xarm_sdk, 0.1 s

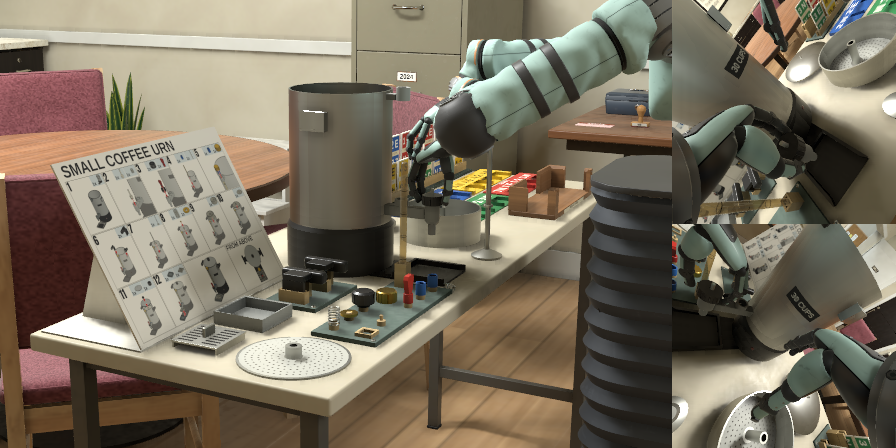R 516 -107 195, 0 0 -100, 76 65 0, 81, tips 13 -10 103, 18 89 104, 3 90 105. L 458 52 147, -2 -1 -100, -97 24 2, 40, tips 13 -13 105, 20 -66 105, 6 -66 106. Base. Camera -260 1742 548, 46 -85 -24, -88 -48 0
right.set_servo_cartesian([516.3, -106.7, 195.0, -179.9, 0.1, 130.3])
right.set_gripper_position(850)
right.move_thumb(12.6, -10.4, 103.3)
right.move_index(17.8, 89.0, 104.3)
right.move_middle(3.4, 89.6, 105.3)
left.set_servo_cartesian([458.2, 52.2, 146.6, 179.0, -0.6, -103.9])
left.set_gripper_position(424)
left.move_thumb(12.7, -13.2, 104.6)
left.move_index(19.8, -65.7, 105.4)
left.move_middle(5.7, -66.3, 105.7)
base.move(0.0, 0.0, 0.0)

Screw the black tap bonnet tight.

right.set_servo_cartesian([516.3, -106.9, 194.9, -179.9, 0.2, 130.3])
right.move_thumb(12.6, -10.3, 103.3)
left.set_servo_cartesian([458.7, 51.6, 147.1, 179.8, -0.1, -76.4])
left.set_gripper_position(428)
left.move_thumb(12.7, -13.0, 104.6)
left.move_index(19.7, -66.0, 105.4)
left.move_middle(5.7, -66.8, 105.7)
base.move(0.0, 0.1, 0.0)
